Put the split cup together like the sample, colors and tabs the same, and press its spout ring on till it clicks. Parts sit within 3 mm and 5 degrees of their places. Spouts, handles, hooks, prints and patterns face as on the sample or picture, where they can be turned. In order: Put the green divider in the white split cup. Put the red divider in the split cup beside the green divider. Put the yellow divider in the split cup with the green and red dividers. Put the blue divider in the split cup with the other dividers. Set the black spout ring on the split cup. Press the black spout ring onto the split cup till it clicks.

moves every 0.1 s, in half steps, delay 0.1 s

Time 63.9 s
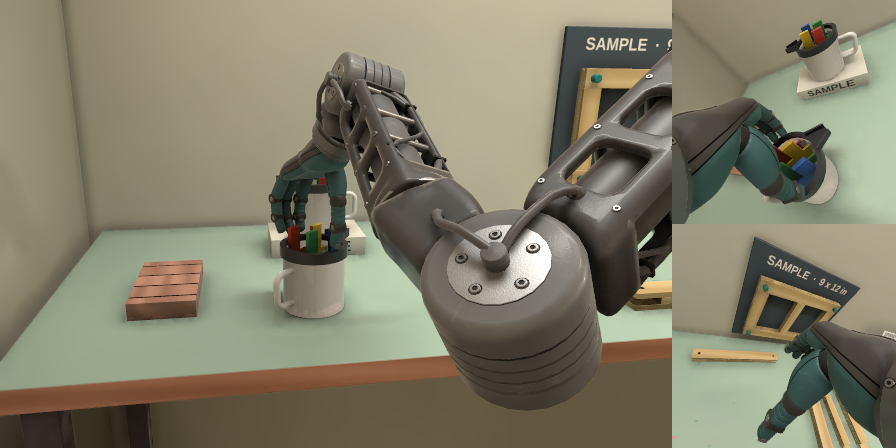C516 R647494478489599506534498594096t515488623i521606624m504606625r487607622e728458419 L494555434499600500565500424071t515497624i521410626m504410626r488409621e529536332

L501512499
L501514499500500497500
L503514497
hold
Lt500499500m500498501
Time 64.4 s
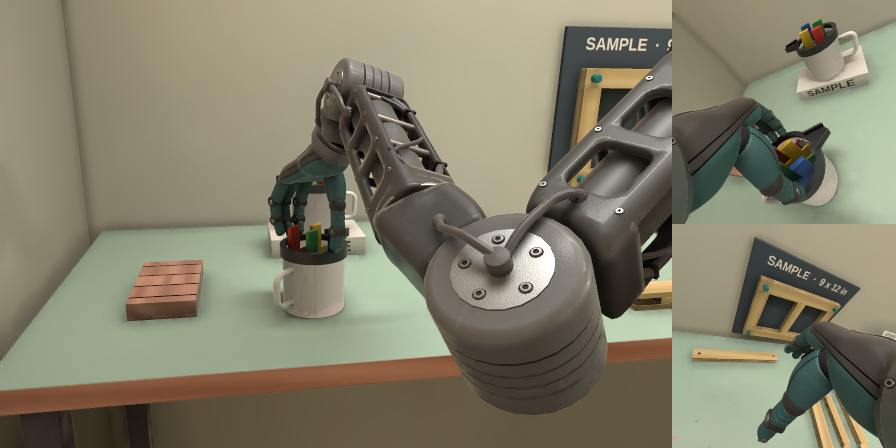C516 R647494478489599506534498594096t515488623i521606624m504606625r487607622e728458419 L494557434499600501565501424072t515498624i521409626m504411625r488409621e530537331

hold
Lm500498501
L504516496
L506520494m500498502
L505524491m500497502
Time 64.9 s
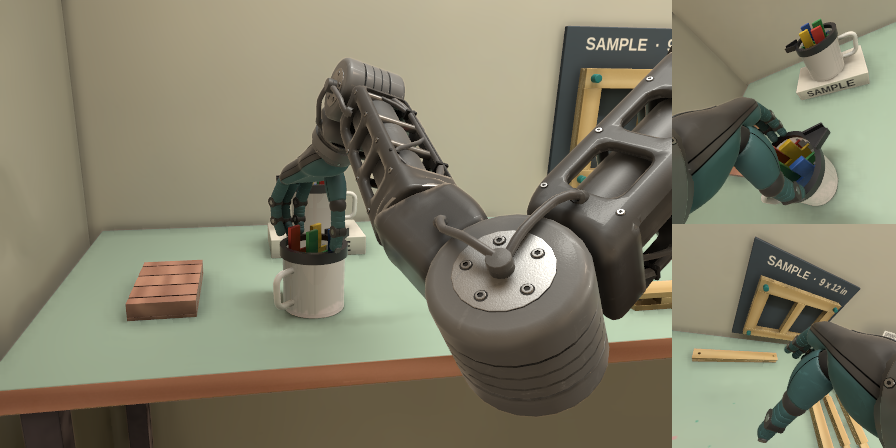C516 R647494478489599506534498594096t515488623i521606624m504606625r487607622e728458419 L494557434499600501565502424072t515497624i521409626m504410624r488409621e530537331

L505526491
L505528491t501499501
hold
L506520494
L504510496
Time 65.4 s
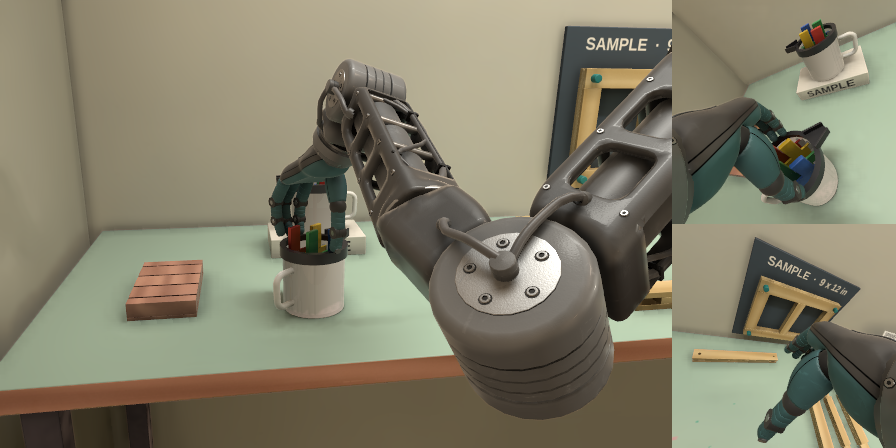C516 R647494479489599506534498594096t515488623i521606624m504606625r487607622e729458419 L494557434498600502565502424072t515497625i521409626m504409624r488409621e531537330

L501502499m500498502
L501494501t501508500i500493500m500491502r500493500
L501494501t501517498i500486499m500482500r500489500
Lt500514498i500488499m500483499
Lm500494498r500493500
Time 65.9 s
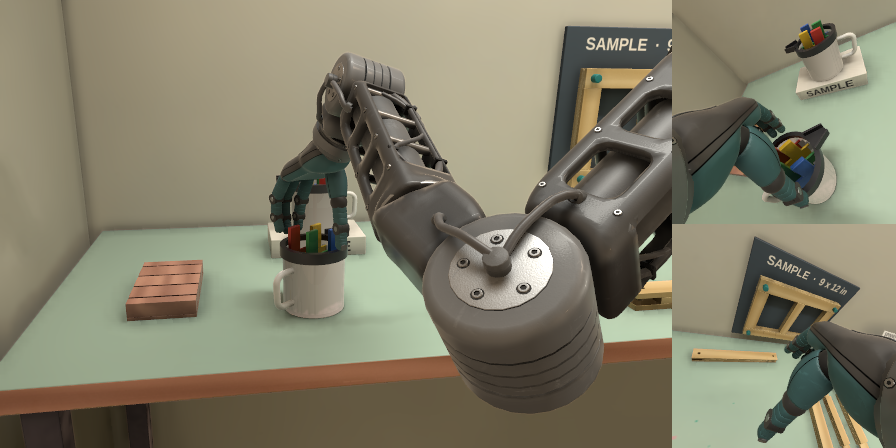C516 R647494478489599506534498594096t515488623i521606624m504606625r487607622e729458419 L495555434500600500565500424096t516508624i521398625m504396627r488400622e529537332

Lt499501500m500502499r500496500
hold
L499502501m500502500
L500512500
L501522501
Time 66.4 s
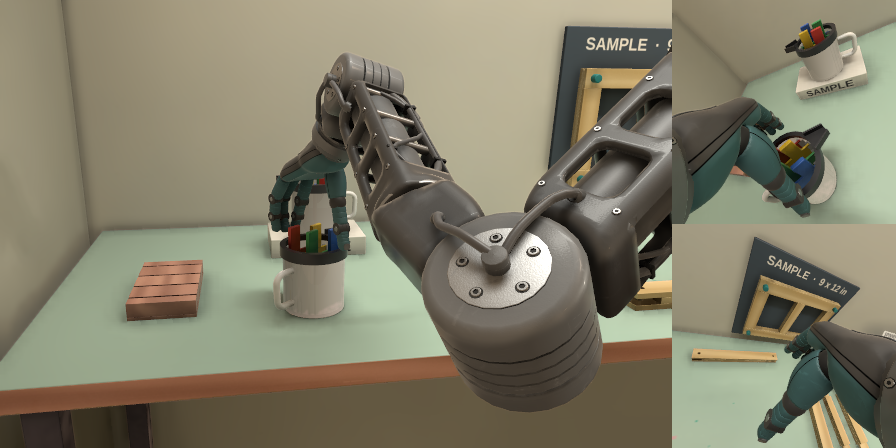C516 R647494478489599506534498594096t515488623i521606624m504606625r487607622e728458419 L495556434500600500565500424096t515511624i521395625m504395625r488395622e529537332

L503522503
L501516501
L500508500
hold
hold
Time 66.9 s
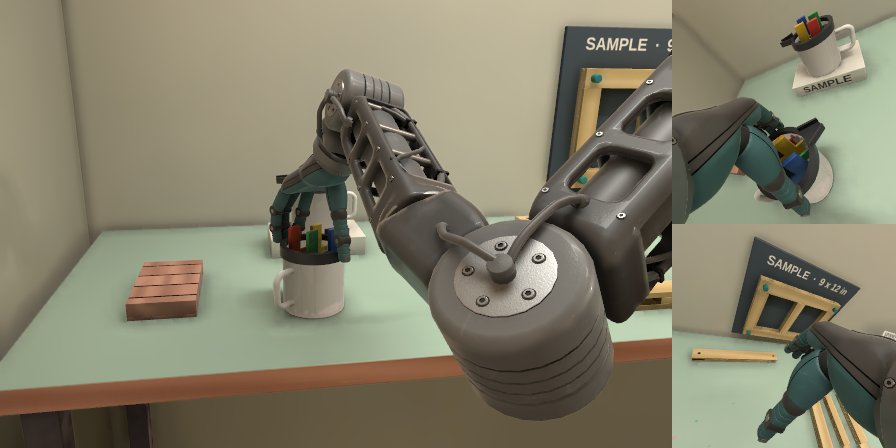C516 R647494478489599506534498594096t515488623i521606624m504606625r487607622e728458419 L495560434500600500565500424096t515511623i521396625m504395625r488395622e530538331

L500500500t500497501i500506501m500505500r500505500
hold
Li500506500m500505500r500505500
Lt500499500i500499500m500505500r500505500
Lm500505500r500505500
Lt500494502i500504501m500501501r500505500
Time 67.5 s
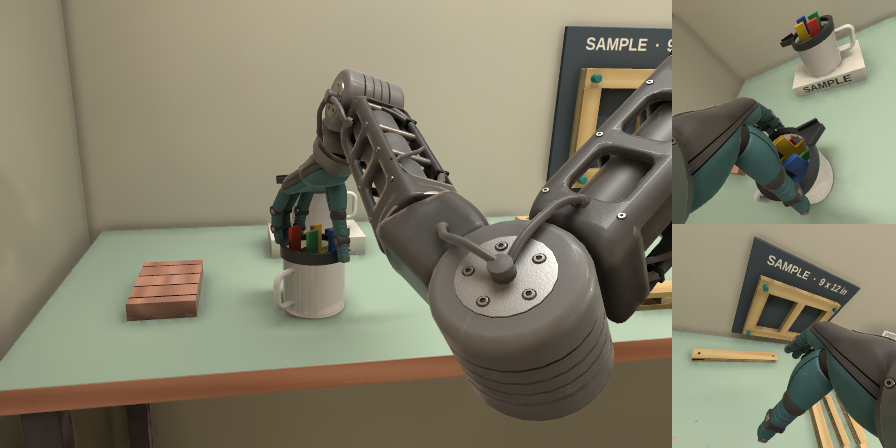C516 R647494478489599506534498594096t515488623i521606624m504606625r487607622e728458419 L495560434500600500565500424093t515509624i521401625m504401625r488402622e530538331

Lt500480504i500513502m500504501
Lt500467503i499519501m500508500
L500498500t500463502i499520501m500511499
L500494500r500506500
L500492500t500467502m501512500
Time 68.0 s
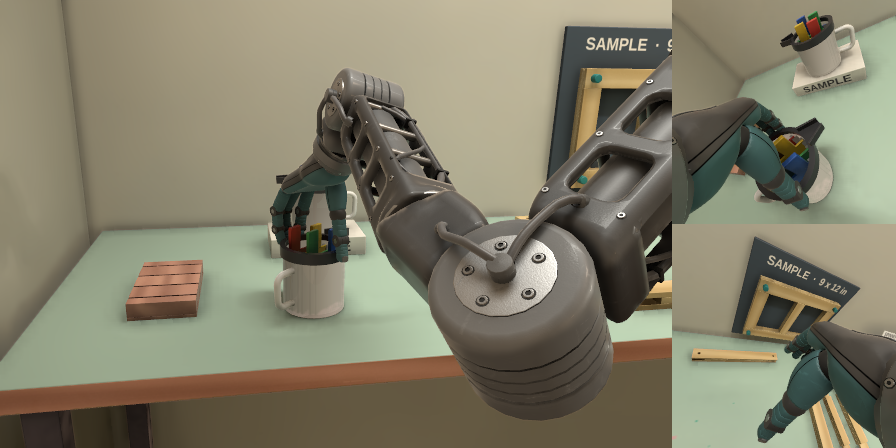C516 R647494478489599506534498594096t515488623i521606624m504606625r487607622e728458419 L495560434500600500565500424088t515505625i521402626m504401625r487405621e530538332

L499490501i499521501
L499492501r501507501
hold
hold
hold
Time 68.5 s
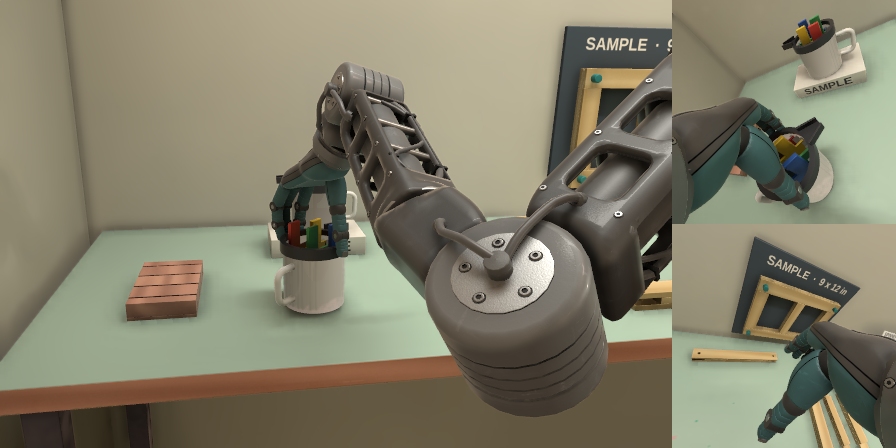C516 R647494478489599506534498594096t515488623i521606624m504606625r487607622e728458419 L495558434500600500565500424088t516506625i521403626m504402625r487407622e530537332

L500498500t499465502i499519501r501505500
hold
L500502500
L500506500
L500508500e498496496
L500508500
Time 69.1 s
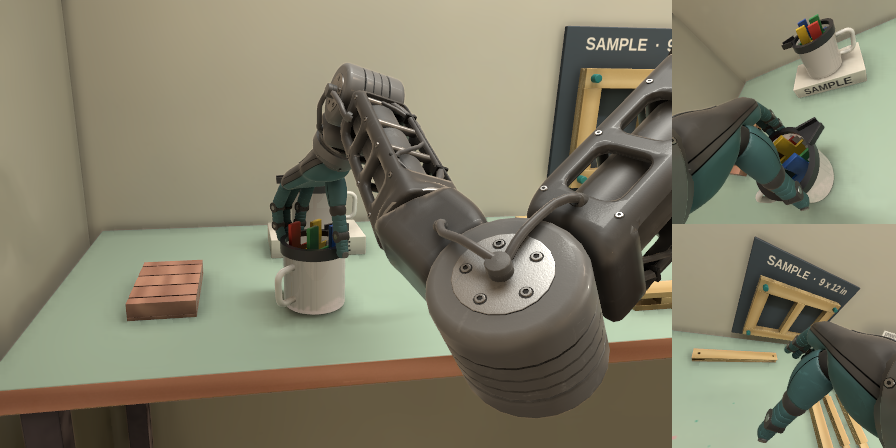C516 R647494478489599506534498594096t515488623i521606624m504606625r487607622e728458419 L495559434500600500565500424088t516506625i521403625m504402625r488407622e530538332

L500506500t499483502i499510501m500505500r500503500
Lt501500500i500501500m500501500r500500501
Lt500502499i500498500m500498500r500498500
Lt500503499i500497500m500496500r500496500
Lt499508497i500488497m500487498r500484497
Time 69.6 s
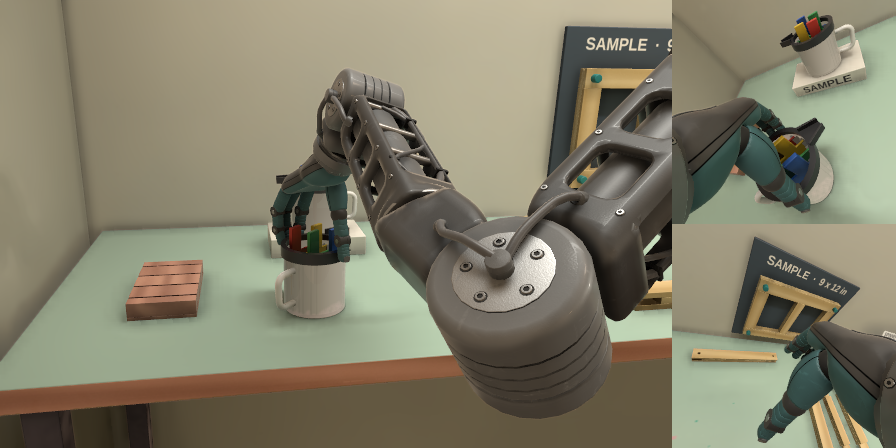C516 R647494478489599506534498594096t515488623i521606624m504606625r487607622e728458419 L495560434500600500565500424092t516508624i521402625m504401625r487406622e530537331

Lt499512494i500487495m500488497r500483497
Lt499507496i500491496
Lt500502499
hold
hold
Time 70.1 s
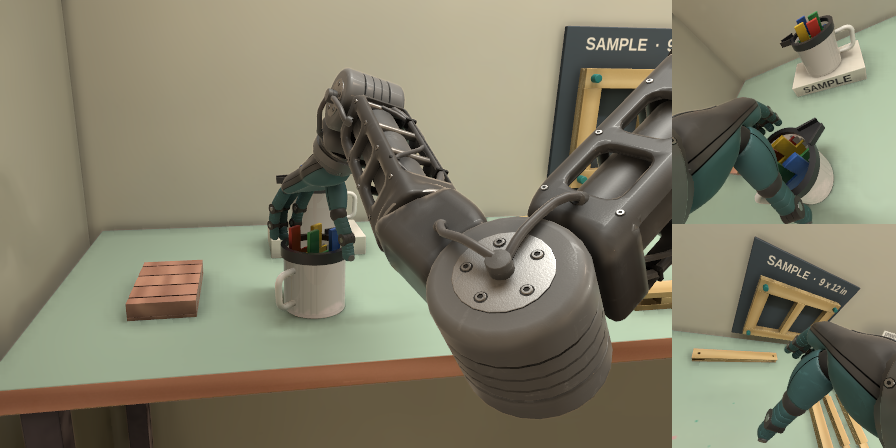C516 R647494478489599506534498594096t515488623i521606624m504606625r487607622e728458419 L495560434500600500565500424096t515518620i522389621m504388622r487388619e530537331

hold
hold
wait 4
L500494500
L500482500
L500468500
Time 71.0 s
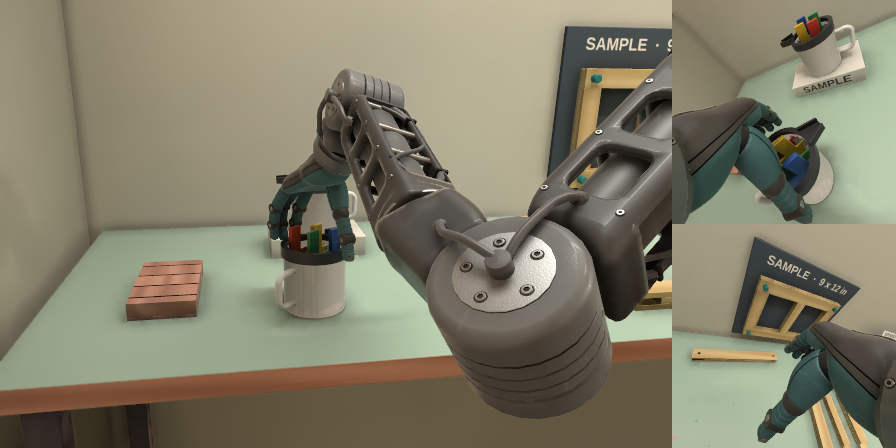C516 R647494478489599506534498594096t515488623i521606624m504606625r487607622e728458419 L495559434500600500565500424096t516517620i522389621m504388622r487388619e530537331

L499454499
L499438499
L500422497
L504414490e476478516
L508414477e480478509
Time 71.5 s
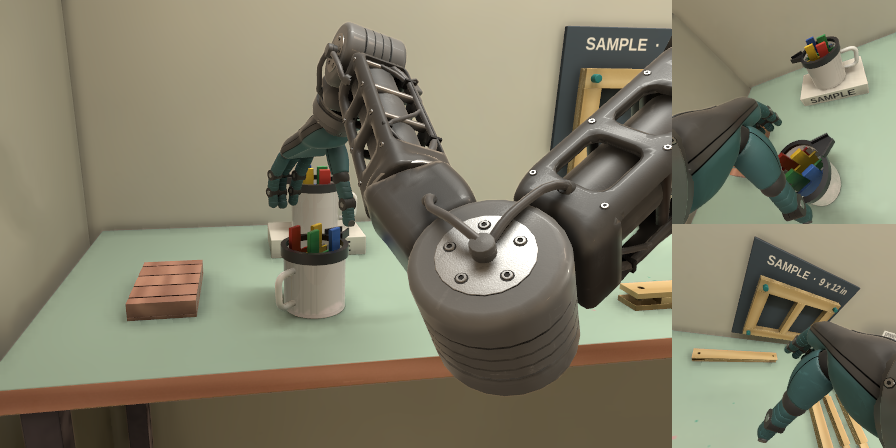C516 R647494478489599506534498594096t515488623i521606624m504606625r487607622e728458419 L495545434500600500565500424096t516517620i522389621m504388622r487388619e526535335

L513426460
L521444440
L525466427
L525484424
L521494434
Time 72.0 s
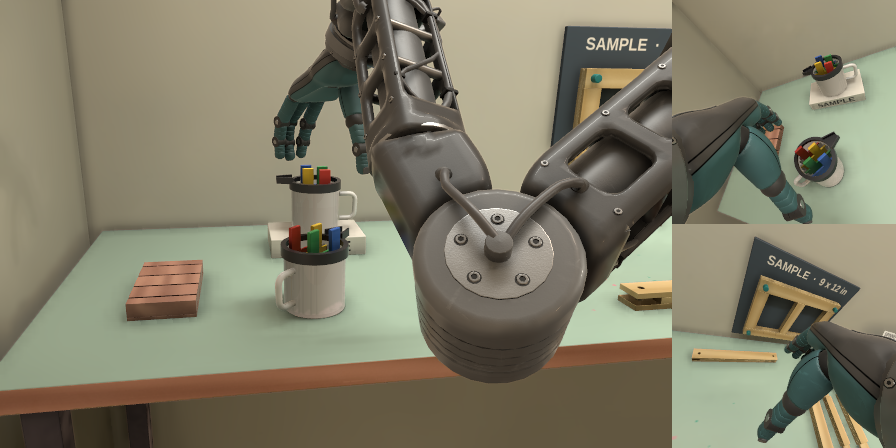C516 R647494478489599506534498594096t515488623i521606624m504606625r487607622e729458419 L499528422500600500565500424096t516517620i522389621m504388622r487388619e527534332

L516500452
L511502471
hold
hold
hold
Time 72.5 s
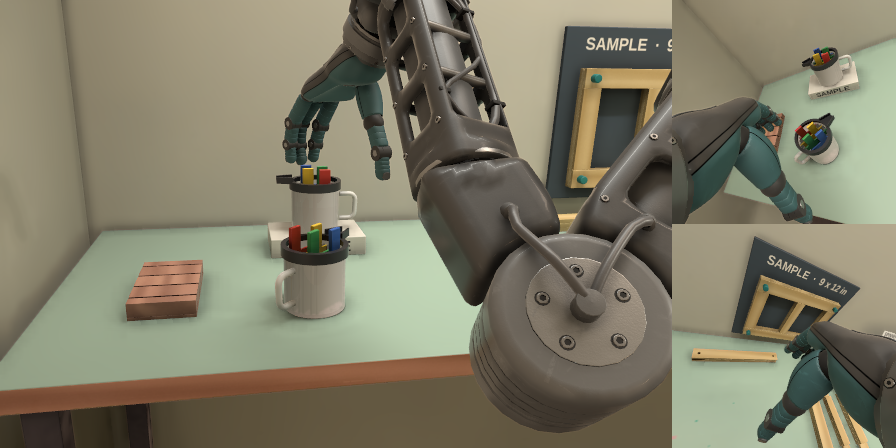C516 R647494478489599506534498594096t515488623i521606624m504606625r487607622e729458419 L503527411500600500565500424096t516517620i522389621m504388622r487388619e534538326

hold
hold
hold
hold
hold
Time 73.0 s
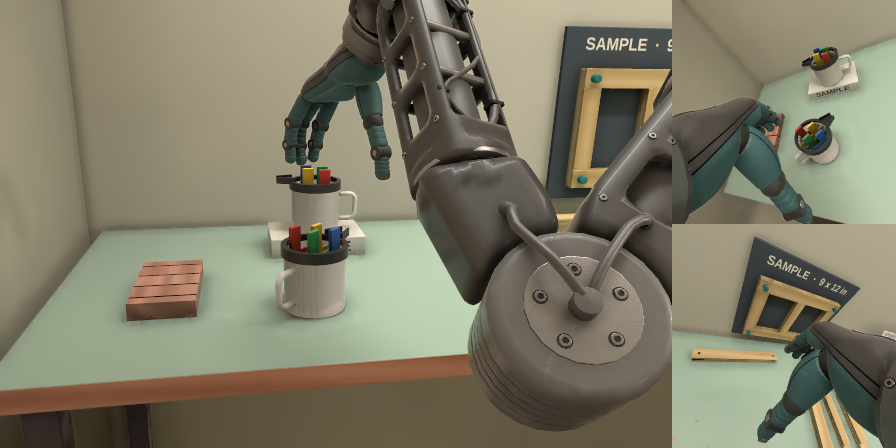C516 R647494478489599506534498594096t515488623i521606624m504606625r487607622e728458419 L503527411500600500565500424096t516517620i522389621m504388622r487388619e534538326

hold
hold
hold
hold
hold
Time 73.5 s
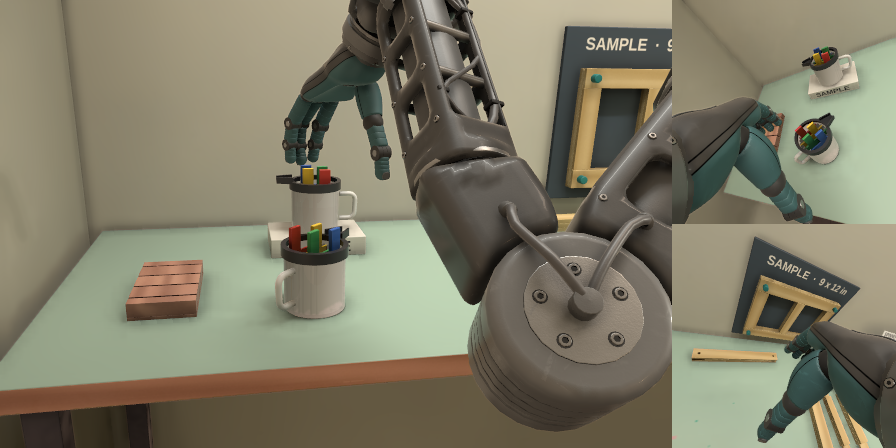C516 R647494478489599506534498594096t515488623i521606624m504606625r487607622e728458419 L503527411500600500565500424096t516517620i522389621m504388622r487388619e534538326

done
